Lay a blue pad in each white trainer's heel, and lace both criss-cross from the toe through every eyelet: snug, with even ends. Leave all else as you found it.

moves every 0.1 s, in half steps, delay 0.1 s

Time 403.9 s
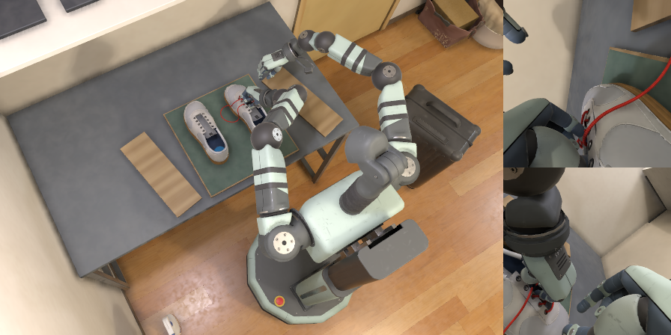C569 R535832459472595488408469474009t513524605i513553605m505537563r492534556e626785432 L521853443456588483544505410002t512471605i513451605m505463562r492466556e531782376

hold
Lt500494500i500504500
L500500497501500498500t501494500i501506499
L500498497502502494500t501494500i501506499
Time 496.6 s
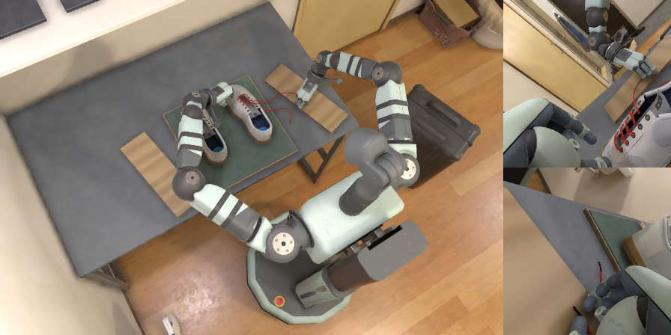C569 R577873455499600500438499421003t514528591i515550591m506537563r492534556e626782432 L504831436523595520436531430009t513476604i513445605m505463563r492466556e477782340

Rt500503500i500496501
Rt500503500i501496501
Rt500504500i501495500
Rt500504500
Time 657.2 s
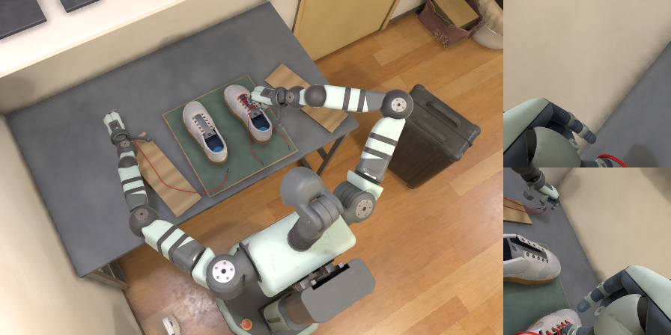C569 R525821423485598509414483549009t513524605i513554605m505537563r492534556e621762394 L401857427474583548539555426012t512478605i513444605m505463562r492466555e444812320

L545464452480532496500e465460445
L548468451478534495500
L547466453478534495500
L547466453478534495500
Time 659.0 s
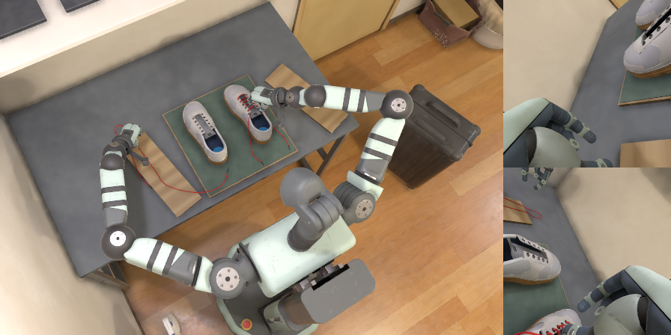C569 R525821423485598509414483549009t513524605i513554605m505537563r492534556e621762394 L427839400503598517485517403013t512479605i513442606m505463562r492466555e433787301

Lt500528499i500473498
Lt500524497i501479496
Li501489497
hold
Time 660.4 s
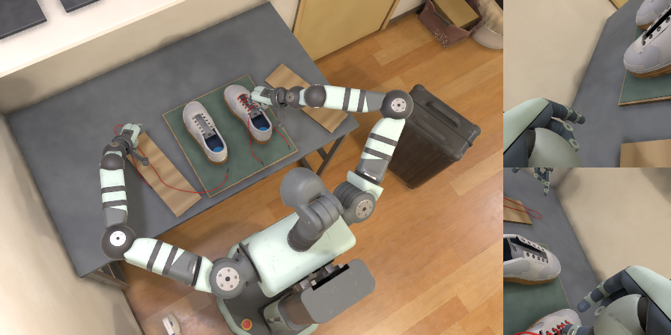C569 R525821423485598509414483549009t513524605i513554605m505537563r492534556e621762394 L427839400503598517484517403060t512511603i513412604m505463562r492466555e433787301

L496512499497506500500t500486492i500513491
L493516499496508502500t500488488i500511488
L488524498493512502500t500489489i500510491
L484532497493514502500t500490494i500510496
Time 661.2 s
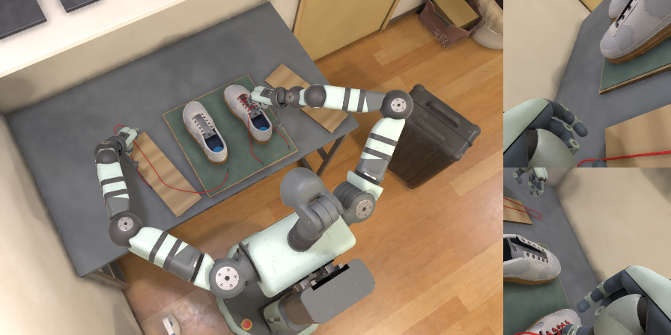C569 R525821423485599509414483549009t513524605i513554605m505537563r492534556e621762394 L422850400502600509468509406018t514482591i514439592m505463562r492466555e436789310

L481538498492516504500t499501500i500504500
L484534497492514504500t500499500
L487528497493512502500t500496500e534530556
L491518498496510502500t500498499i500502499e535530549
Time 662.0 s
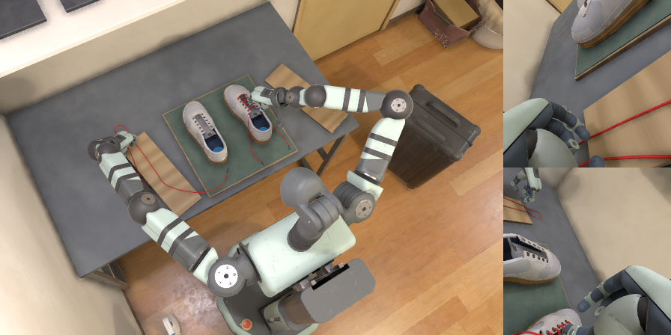C569 R525822423485598509414483549009t513524605i513554605m505537563r492534556e621762394 L416861400500600500454500411012t514479590i515444591m505464562r492466555e446797327

hold
Li500499500
L501500496t500499500i500502500
L501508496i500501500
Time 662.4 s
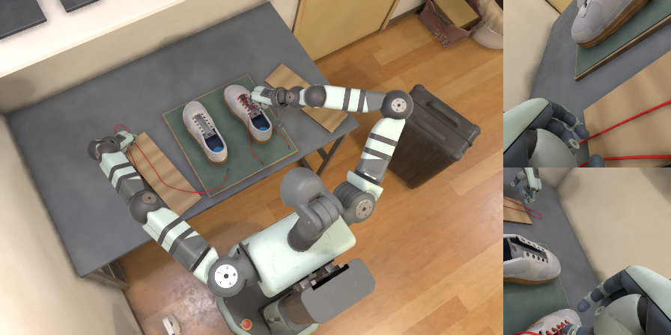C569 R525821423485598509414483549009t513524605i513554605m505537563r492534556e621762394 L416861400500600500454500411011t514478590i514443591m505464562r492466555e447797327

L501520493t501497499i501503499m500500499r500500499
L501534493t500498500i500502500m500500501r500500501
L498540493i500502500m500500499r500500499
L499534494t500501501i500500501m500500501r500500501
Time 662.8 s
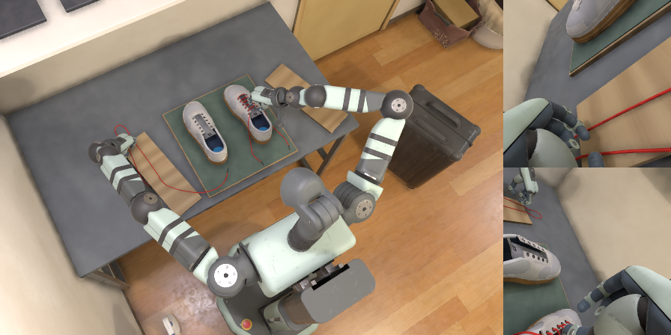C569 R525821423485598509414483549009t513524605i513554605m505537563r492534556e621762394 L415866400500600500454500411008t514475590i515446591m505464562r492466555e447800327

L503524497t500501500i500501500
L503518497t500498499i500503499m500500499r500500499
L504514495t500500499i500501500m500499500r500501500
Lt500497499i500502500m500500499r500500499
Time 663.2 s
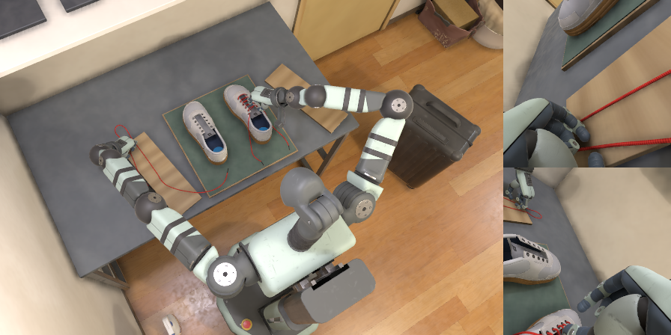C569 R525821423485598509414483549009t513524605i513554605m505537563r492534556e621762394 L415871400500600500454500411007t514475590i515448590m505464562r492466555e449805329

Lm500500498r500500498
Li500502500m500500497
Lr500500498
Lt500501501i500500502m500500503r500500502
Lt500497501i500503502
L504506493
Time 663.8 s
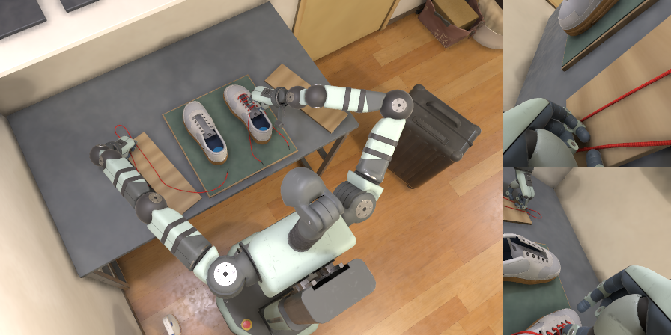C569 R526822423485598509414483549009t513524605i513554605m505537563r492534556e621762394 L415871400500600501454500411004t514473589i515448590m505463560r492466553e449806329

Lt500496500
Lt500497500i500504501
Lt500497500i500504501
L502508491t500497500
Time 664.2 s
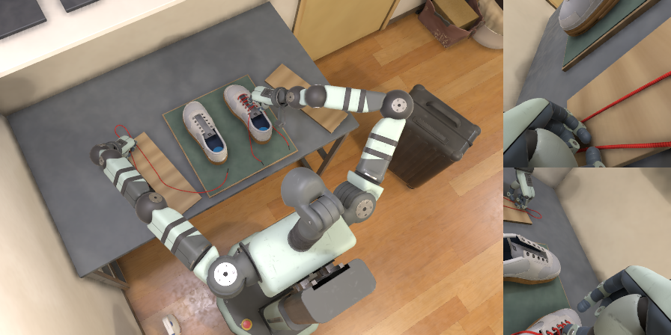C569 R526822423485598509414483549009t513524605i513554605m505537563r492534556e621762394 L415871400500600501454500411001t514470590i515450591m505464562r492466555e449806329

Lt500497500i500505500
Lt500497500i501505500
Lt500497500
Lt500497500i500505500
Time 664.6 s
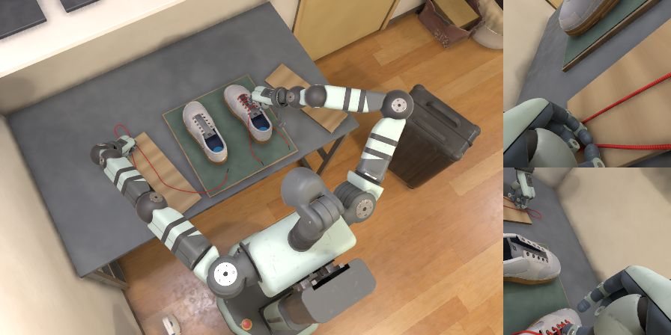C569 R526821423485598509414483549009t513524605i513554605m505537563r492534556e621762394 L415871401500600501454500411000t514466590i515452591m505464563r492466555e449806329

L500506490t500496500
Lt500496500i500505500
Lt500496500
Lt500500499i501505499
Li500504499
Lt501496497i501504498m500500499
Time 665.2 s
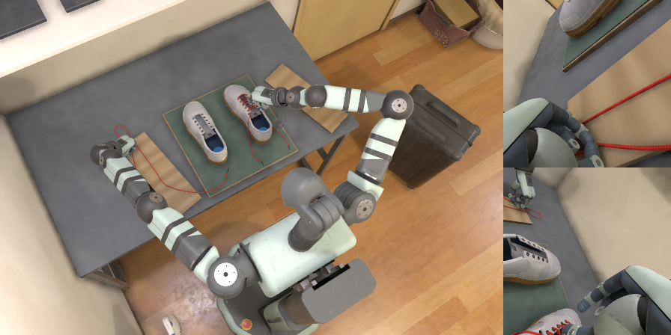C569 R526821423485598509414483549009t513524605i513554605m505537563r492534556e621762394 L415871400500600500454500411000t514465591i516454592m505464563r492466555e449806329

L500506490t501492496i501507497m500500497r500500498
L500498490t502489494i502509495
L502488491m500500497r500500497
L502478494m500500497
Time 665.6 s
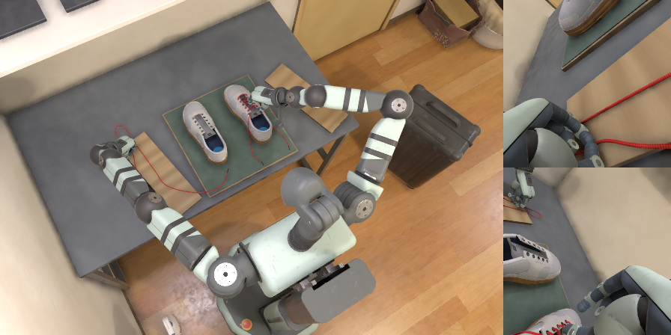C569 R525822423485598509414483549009t513524605i513554605m505537563r492534556e621762394 L415871400500600500454500411000t515464591i516455592m505463560r492466554e449805329

L501472496r500500498
L504482495m500500497r500500498
L504492495r500500498
Lm500500497r500500498
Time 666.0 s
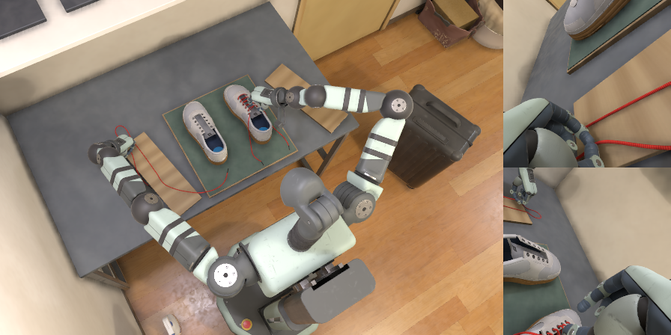C569 R525821423485598509414483549009t513524605i513554605m505537563r492534556e621762394 L415867400500600500454500411000t515464591i516455592m505463557r492466551e447802328

Lr500500498
Lm500500498r500499498
Lm500499498r500499498
L505498497
L505500497r500499499e508508509
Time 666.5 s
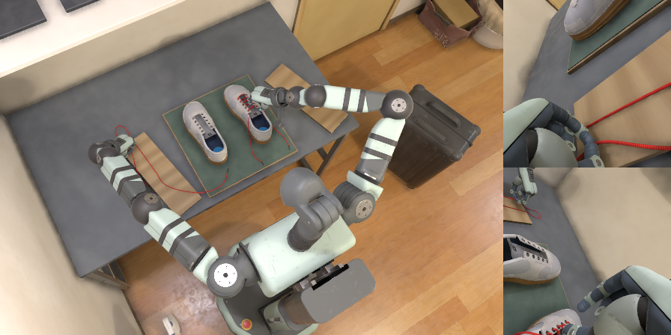C569 R525821423485598509414483549009t513524605i513554605m505537563r492534556e621762394 L415867400500600500454500411000t515464591i516455592m505463553r492465548e447802328

Lr500499499
Lr500499499
hold
hold
L500486487500498500500
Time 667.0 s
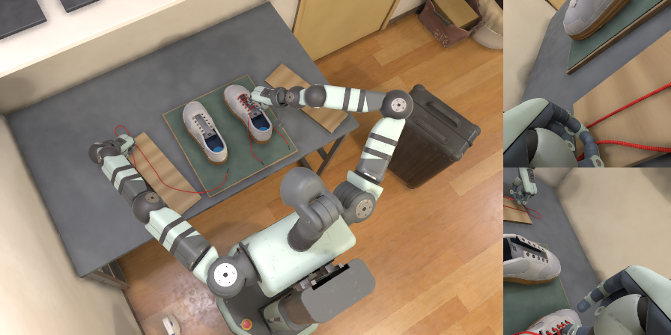C569 R525822423485599509414483549009t513524605i513554605m505537563r492534556e621762394 L415867400500600500454500411000t515464591i516455592m505462553r492464547e448802328

L496472476500494500500
L491456464500490500500
L489446457500490500500
L486440454500488500500
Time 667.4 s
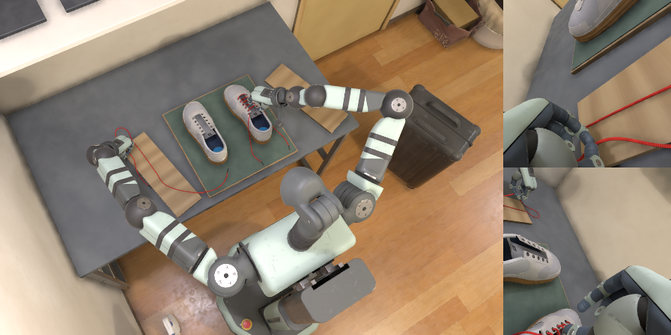C569 R525822423485598509414483549009t513524605i513554605m505537563r492534556e621762394 L414862396500600500458500409000t515464591i516455592m505462553r492464547e443796322

L483444455500486500500
L473464454500484500500
L463486457500482500500
L457512464500480500500
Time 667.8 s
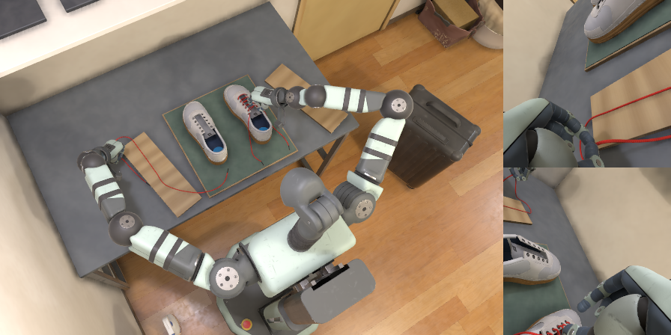C569 R525821423485598509414483549009t513524605i513554605m505537563r492534556e621762394 L409852387500600500467500406000t515464591i516455592m505462553r492464547e436789309

L458530473500482500500
L463540482500486500500
L468540489500488500500
L475538495500490500500
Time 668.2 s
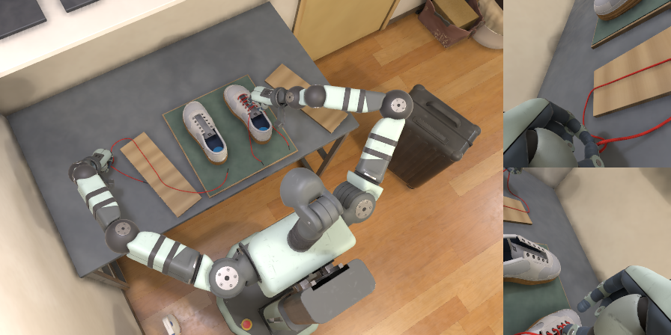C569 R525821423485598509414483549009t513524605i513554605m505537563r492534556e621762394 L400857382500600500479500402000t515464591i516455592m505462553r492464547e434792306

L480538499
L482538500500494500500e518540541
L480538502502494501500
L483534502502494501500
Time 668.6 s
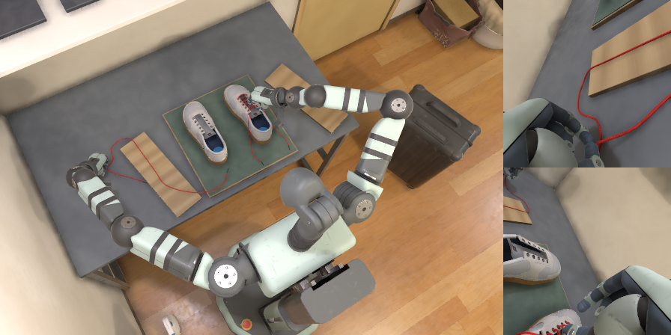C569 R525821423485598509414483549009t513524605i513554605m505537563r492534556e621762394 L395865382500600500484500401000t515464591i516455592m505462553r492464547e437799312

L487526500
L494514498
hold
hold
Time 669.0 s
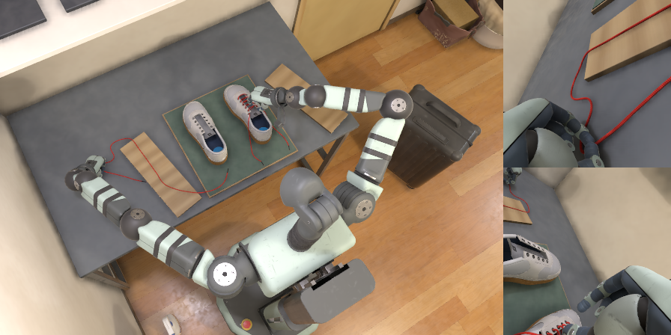C569 R525821423485598509414483549009t513524605i513554605m505537563r492534556e621762394 L391871382500600500487500401000t515464591i516455592m505462553r492464547e440805317

L504498498
hold
hold
L501498496500496500500
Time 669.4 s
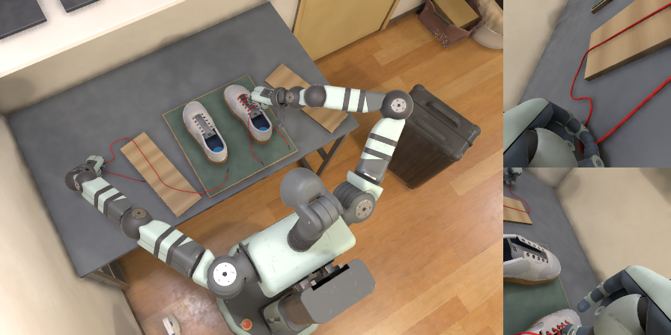C569 R525821423485598509414483549009t513524605i513554605m505537563r492534556e621762394 L391872382500600500487500401000t515464591i516455592m505462553r492464547e440806318

L499498494500490500500
L493496489500484500500
L487496487499478502500
L486498486499476502500
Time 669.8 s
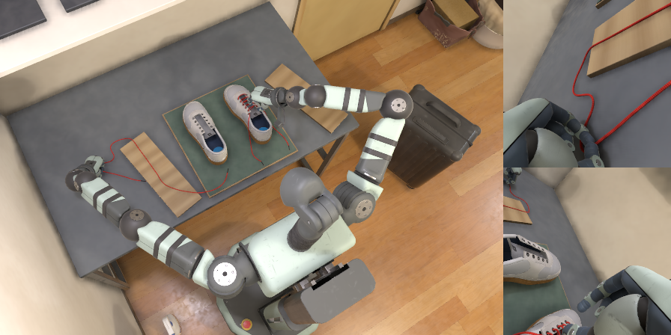C569 R525821423485598509414483549009t513524605i513554605m505537563r492534556e621762394 L390872382500600500493500400000t515464591i516455592m505462553r492464547e439805316

L487498487500476500500
L490498490500482500500
L495498493500488500500
hold
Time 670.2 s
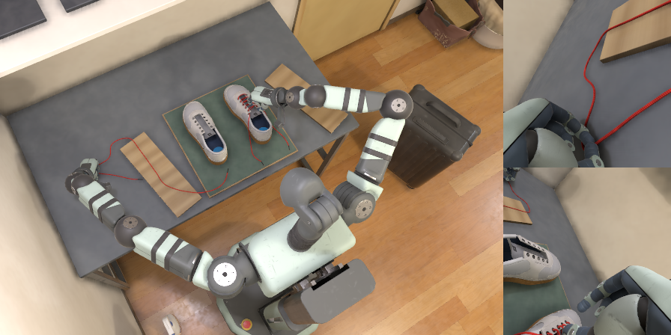C569 R525821423485598509414483549009t513524605i513554605m505537563r492534556e621762394 L387872380500600500509500400000t515464591i516455592m505462553r492464547e437804312

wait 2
Lt501492495i501507496m500500501r500500501
Lt500500498i500500498m500501504r500501504
R501498498 Lt500509500i499493499m500501507r500502506
Lt500512500i499490500m500501505r500501505
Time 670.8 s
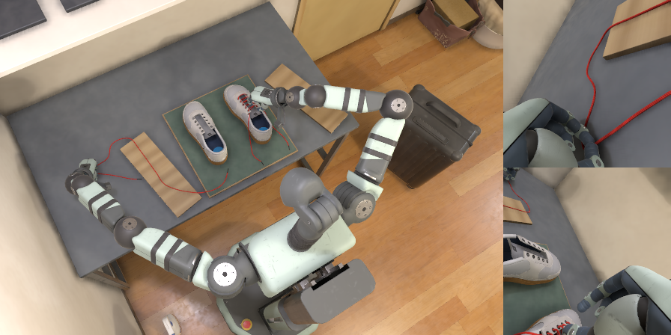C569 R525821423485598509414483549009t513524605i513554605m505537563r492534556e621762394 L386872380500600500511500401000t514464591i516454592m505463554r492464548e437804311

Lt500512500m500500503r500501505
Lt500507500m500500502
Lt500502500m500500504
Lm500500503r500500501
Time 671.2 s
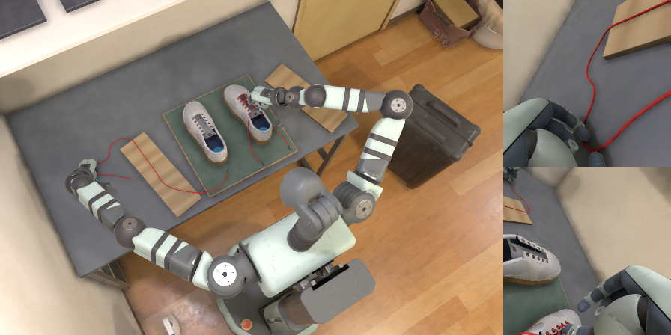C569 R525821423485598509414483549009t513524605i513554605m505537563r492534556e621762394 L386872380500600500511500401009t514476591i515445592m505464559r492466555e437804311

L503490497
L503476497
R500498500 L508456496500498500500
L517440496500496500500
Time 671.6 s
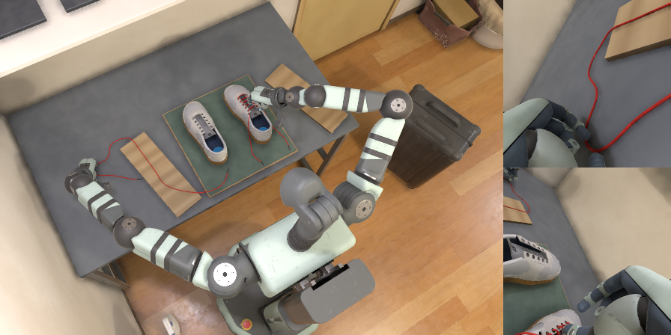C569 R525821423485599509414483549009t513524605i513554605m505537563r492534556e621762394 L386870380500600500511500401010t514476591i515444592m505464562r492466555e436802311

R500498500 L533442491501492498500e478478448
R500498503 L556460489501488498500
L571476483503484500500
R499498502 L589482483504480498500
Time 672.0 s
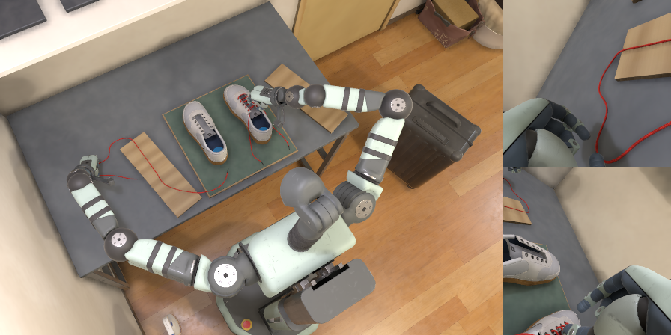C569 R525821424485598509414483549009t513524605i513554605m505537563r492534556e620762394 L392859378501600500517500401010t514476591i515444592m505464562r492466555e432797299

R499498502 L603484482505476497500
R497498503 L613484482505474497500
R498498506 L615486481504474495500
R498498506 L613486479504474495500
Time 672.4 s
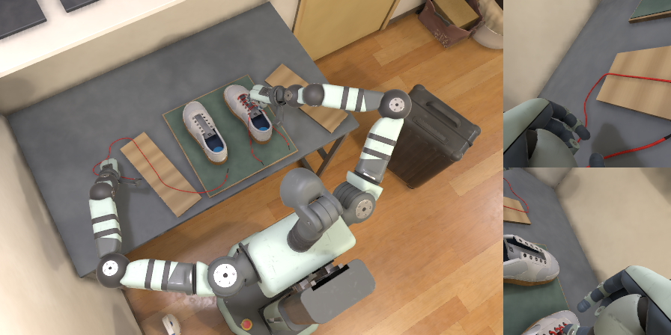C569 R524821424485599509414483549009t513524605i513554605m505537563r492534556e619762394 L412856374502600503533503406010t514476591i515444592m505464562r492466555e429798283

R495498506 L612486481504474495500
R495496506 L615484481504474495500e497500516
R495496506 L615486481504474495500
R496498505 L613488482504474495500e503478562
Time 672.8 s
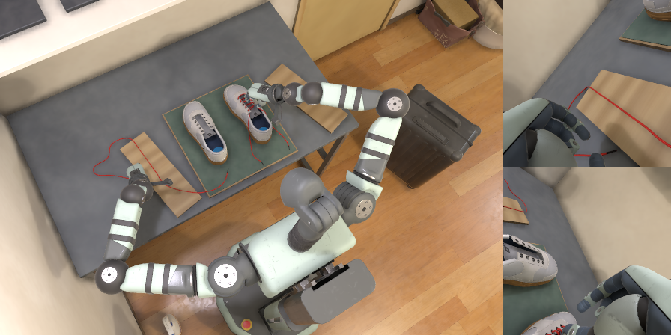C569 R523821426485599509414483549009t513524605i513554605m505537563r492534556e618761395 L435854370504600506551503414010t514476591i515444592m505464562r492466555e429797281

R496498505 L614486485504474495500e513448591
R498496506 L613490489505472494500e530428621
R498496506 L610494495505468494500e559400648
R497496503 L606500504505466494500e596382660
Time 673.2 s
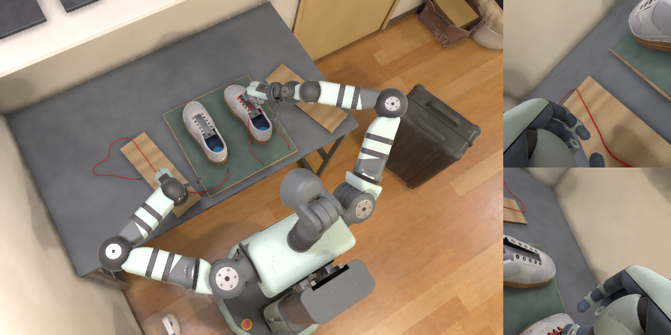C569 R522820427485599509414483549009t513524605i513554605m505537563r492534556e617761395 L458852366506599509566503425010t514476591i515444592m505464562r492466555e432788298

R497500503 L599506509505464494500e631392655
R500498503 L597512515505462494500e652418639
R499496502 L597514521505460494500e663442617
R499498502 L593518525505460494500e662462587
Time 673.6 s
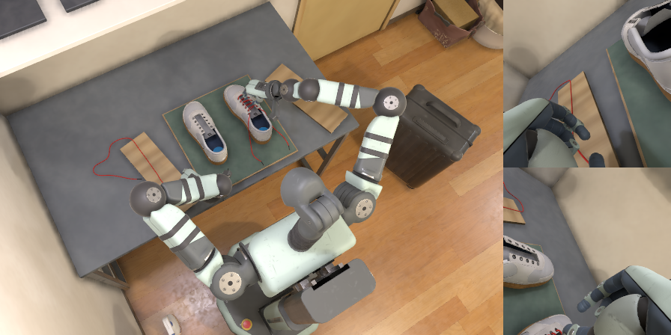C569 R521820428485599509414483549009t513524605i513554605m505537563r492534556e616761395 L478854368506599514583503444010t514476591i515444592m505464562r492466555e457766329

R497498500 L595520527505462494500e661472563
L584522530505468494500e639488542
R497498497 L569524536504476495500e599510530
L550524536503482497500
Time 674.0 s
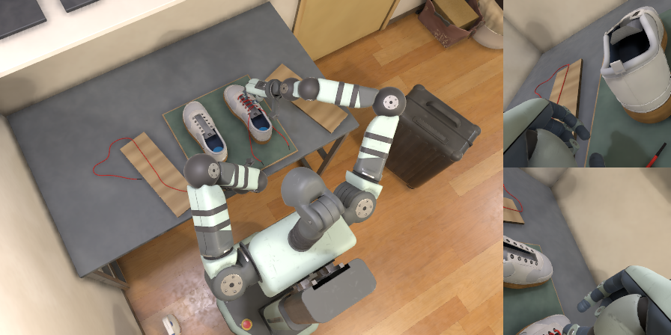C569 R521820429485598509414483549009t513524605i513554605m505537563r492534556e615761395 L497858374505598519595502468010t514476591i515444592m505464562r492466555e490760343

R496498499 L535522529501490498500
L519512518501494498500
hold
hold
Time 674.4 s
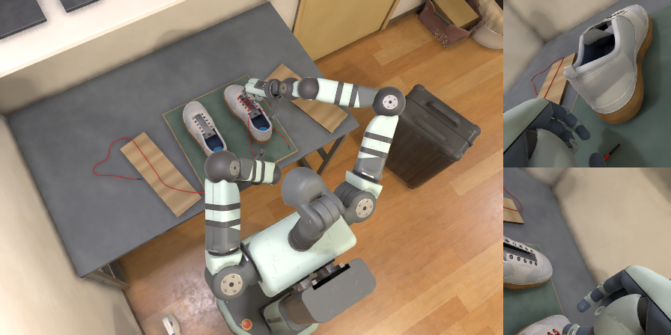C569 R520820429485599508414483549009t513524605i513554605m505537563r492534556e615761396 L505862381504598520597500477010t514476591i515444592m505464562r492466555e500765346

hold
hold
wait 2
R495498496 L496500499
hold
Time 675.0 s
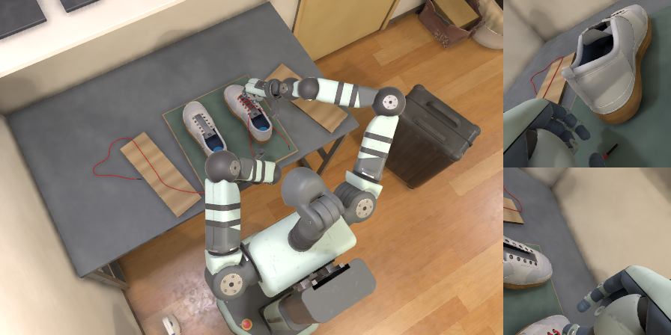C569 R521820429485598509414483549009t513524605i513554605m505537563r492534556e615761395 L506862381505598520597500477010t514476591i515444592m505464562r492466555e500765346

hold
hold
hold
L497512500i500501499
L495526503t500497499i500504499m500500499r500500499
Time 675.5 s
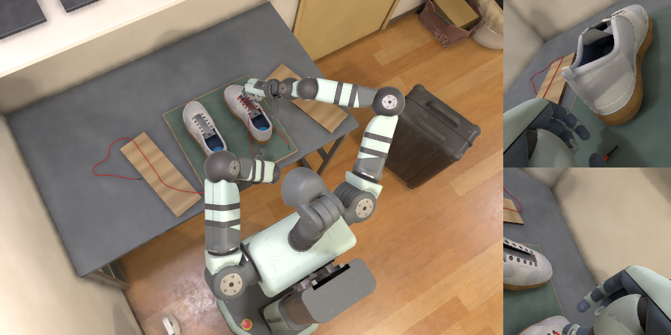C569 R520820429485598509414483549009t513524605i513554605m505537563r492534556e614761396 L505862381505598520597500477010t514476591i515444592m505464562r492466555e499765346

L492536504t500499500i500502500m499500500r500500501
L493538502t500498499i500502499r500501500e493538515
L497532500t501495498i501504498m500500499r500500499e491536514
L498522499t500501500i500501500m500500501r500500499
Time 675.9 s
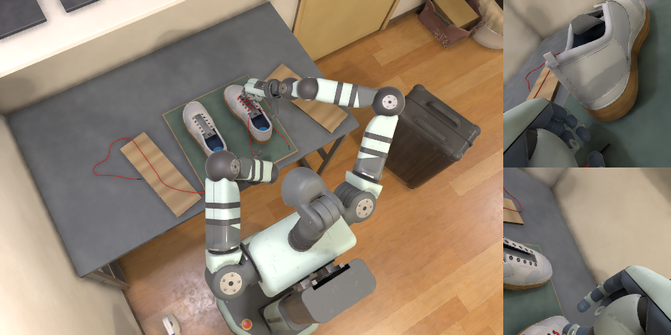C569 R520820429485598509414483549009t513524605i513554605m505537563r492534556e614761396 L504869382505598520597500477007t514475590i515447591m505464562r492466556e499771349

L500510497t500499500i500502500m501500500
Lt500502501i500498501m500500501r500500501
Li500498501
hold
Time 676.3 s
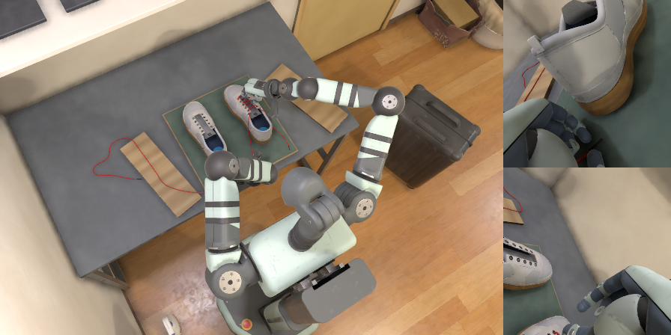C569 R520820429485598509414483549009t513524605i513554605m505537563r492534556e614761396 L504872382505598520597500477005t515473590i515448591m505464562r492466555e499774350

L500500497
hold
L500502497
L500504497
Li499500500
Lt499501501
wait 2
Lt499498501i500503501
Lt500496501i501504501
L500504497i501505500
Li501505500
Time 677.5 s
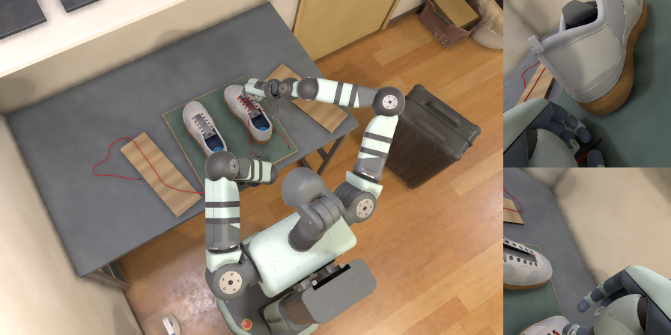C569 R520820429485598509414483549009t513524605i513554605m505537563r492534556e614761396 L504872382504598521597500477004t515473590i515449592m505464562r492466556e499774350

Lt500498500i500505500
Li500505500
Lt499497501i500504500
hold
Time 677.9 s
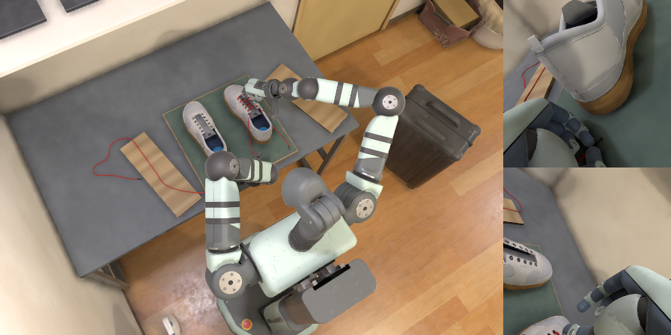C569 R520820429485598509414483549009t513524605i513554605m505537563r492534556e614761396 L504872382505598521597500477000t515470590i516454591m505464562r492466556e499774350

Lt499497501i500502500
Lt500497500i501503499
Lt500497501i501504499
Lt500496501
Lt499500500i500501499
Lt500497498i500504497m500500499r500500499
Lt500495497i501506496m500500497r500500497
Lt500493497i501507496
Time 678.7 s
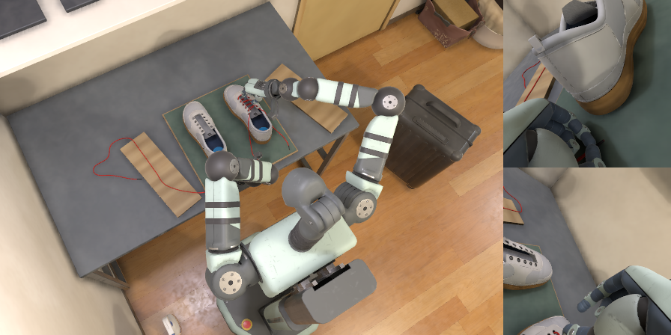C569 R520820429485598509414483549009t513524605i513554605m505537563r492534556e614761396 L504872382505598521597500477000t515468590i516457592m505464562r492466555e499774350

Lm500500497
Lm500500497r500500498
Lr500500498
Lm500500497r500500498
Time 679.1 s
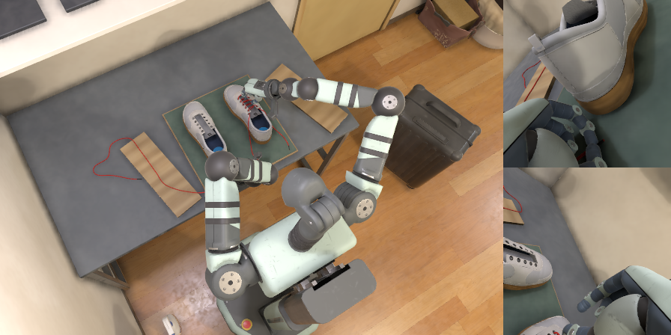C569 R520820429485598509414483549009t513524605i513554605m505537563r492534556e614761396 L504872382504598521597500477000t516468590i519458591m505464557r492466552e499774350

Lr500500498
L501498498m500500497r500500498
L501488496r500499498
L501480496m500499498r500499498
L502474494t499495498i498504497
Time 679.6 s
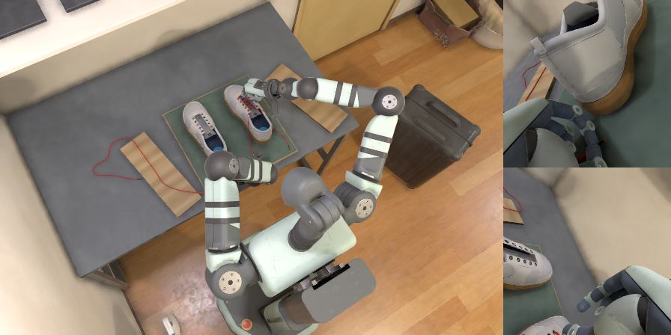C569 R520820429485598509414483549009t513524605i513554605m505537563r492534556e614761396 L504871382505598520597500477000t516467590i519458592m505464554r492466549e499773350

L502480494t498497499i497503498r500499499
L501490496m500500501r500499500
Lm500500502r500500501
Lr500500502
